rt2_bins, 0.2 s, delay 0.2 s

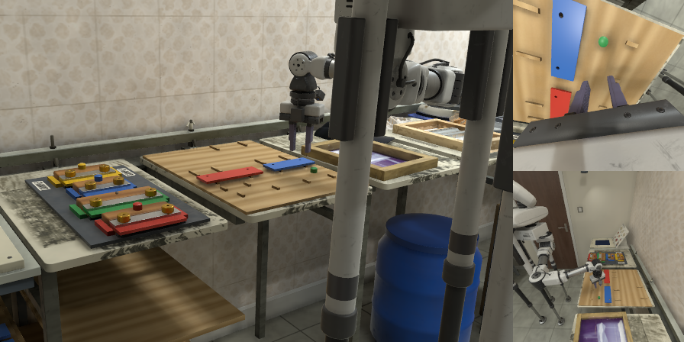R 685 -223 92, 0 0 -100, -86 -50 0, 33. Base. Camera -467 753 478, 78 -56 -29, -58 -82 3

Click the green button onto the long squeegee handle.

0 129 116 117 128 128 128 179 128 128 128
